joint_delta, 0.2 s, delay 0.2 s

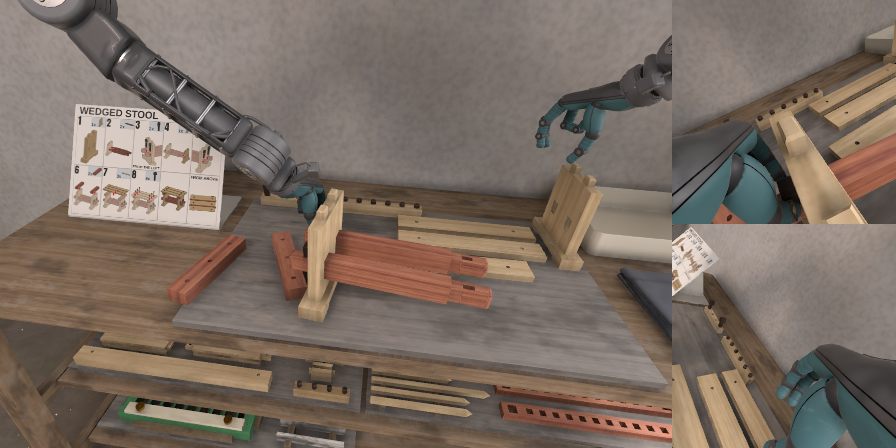R joints 38 84 -79 127 94 -21 -42, 339 -226 317, 4 15 -99, 43 89 15, 46, tips 15 17 124, 24 77 125, 6 78 126, -10 40 66. L joints -53 32 -45 113 -72 -50 120, 65 118 135, 10 -26 -96, -93 -37 0, 8, tips 16 -30 124, 16 -60 125, 7 -45 63, -10 -43 56. Torso joints 625. Base. Camera -451 -290 544, 69 50 -52, 60 -80 4

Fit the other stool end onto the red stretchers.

R576420502372677356201499t500500500i500500500m500500500r500500500 L501499501497500500501492t502469487i505530486m500500500r500500500 B500500500
